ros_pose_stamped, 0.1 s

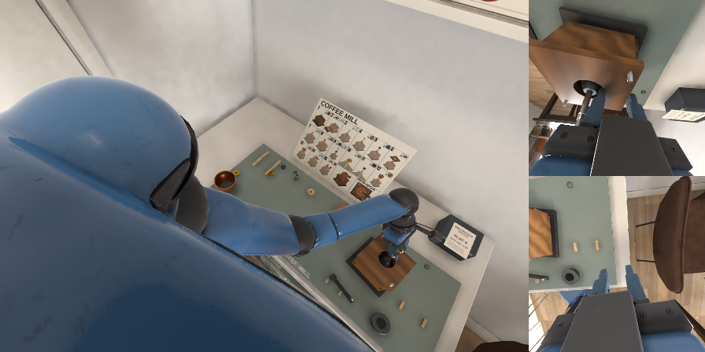R 367 -404 174, 25 2 -97, 9 -100 0, 32. L 523 -146 128, -8 -44 -89, 98 -17 0, 40. Base. Camera 82 47 882, 40 37 -84, 67 -74 0
right_pose: {position: {x: 0.3666, y: -0.4041, z: 0.1744}, orientation: {x: -0.991, y: -0.043, z: -0.128, w: 0.004}}
right_gripper: {position: 0.0317}
left_pose: {position: {x: 0.5226, y: -0.1459, z: 0.1279}, orientation: {x: 0.745, y: 0.626, z: -0.178, w: 0.147}}
left_gripper: {position: 0.0397}
base: {forward: 0.0000, left: 0.0000, turn_left: 0.000}

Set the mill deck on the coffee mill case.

right_pose: {position: {x: 0.3665, y: -0.4040, z: 0.1744}, orientation: {x: -0.991, y: -0.043, z: -0.128, w: 0.004}}
left_pose: {position: {x: 0.5222, y: -0.1454, z: 0.1276}, orientation: {x: 0.745, y: 0.626, z: -0.179, w: 0.147}}
left_gripper: {position: 0.0496}
base: {forward: 0.0000, left: -0.0001, turn_left: 0.000}
